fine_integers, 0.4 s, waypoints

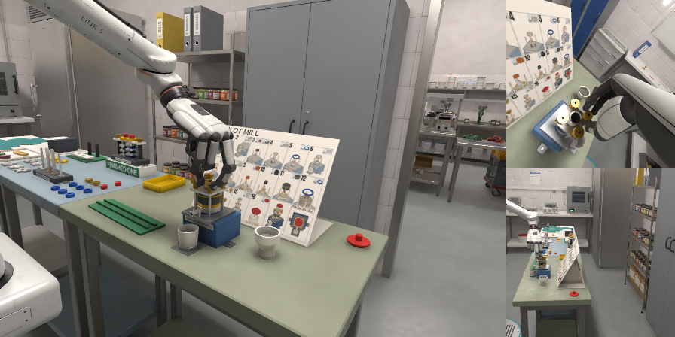R 497 -168 168, 0 0 -100, 19 -98 0, 18, tips 14 48 175, 35 85 177, 7 89 177, -14 61 79, -31 59 72. Base. Camera 3 -630 371, 80 55 -25, 57 -82 5
49743,-16759,16823,31244,2997,12,1792,1382,4766,17465,3534,8521,17718,735,8856,17695,-1433,6120,7929,-3122,5934,7208,0,0,0

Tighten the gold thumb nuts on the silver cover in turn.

49711,-16723,17592,31260,3016,-20,1796,1385,4689,17486,3429,8541,17700,736,8715,17687,-1473,6131,7920,-3048,5900,7262,4,2,2
